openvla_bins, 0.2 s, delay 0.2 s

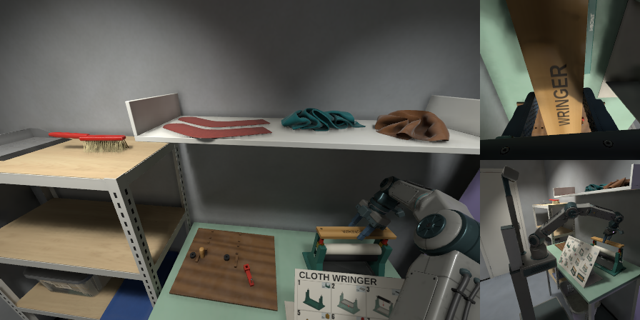R 477 291 719, -38 84 38, 0 41 -91, 51. Base. Camera 808, 0 -91 -42

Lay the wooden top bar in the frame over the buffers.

128 131 130 128 128 128 96 128 128 128
